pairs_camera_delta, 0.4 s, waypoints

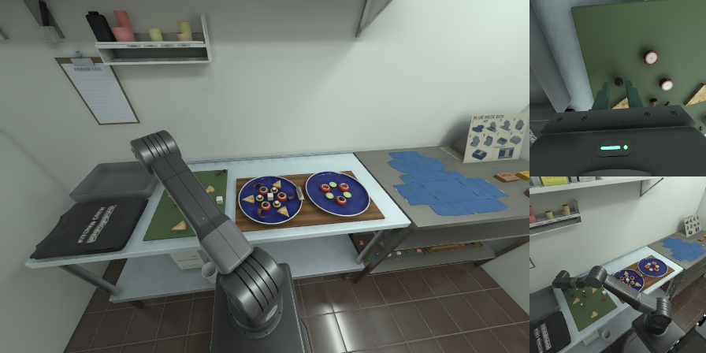R -493 24 962, 0 74 67, 99 -9 9, 29. Base. Head -7 42. Camera 718, 0 -74 -67

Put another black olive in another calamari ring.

position x=+3 y=+5 z=+5 rotation rx=+0.1 ry=-0.2 rz=+0.2 | base forward=+0 left=+0 turn_left=+0.0 | head pan=+0.1 tilt=+0.0
